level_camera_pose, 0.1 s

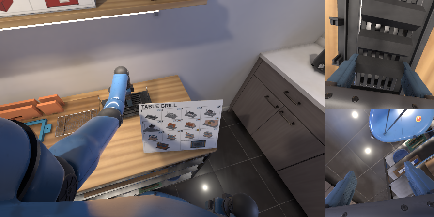R 242 749 16, 0 100 0, -97 0 23, 94. L -226 746 619, 0 100 -1, -30 0 96, 80. Base. Camera 1679, 0 81 59, 100 0 0
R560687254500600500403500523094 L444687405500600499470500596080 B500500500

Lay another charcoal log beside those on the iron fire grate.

L444687405500600500470500596074
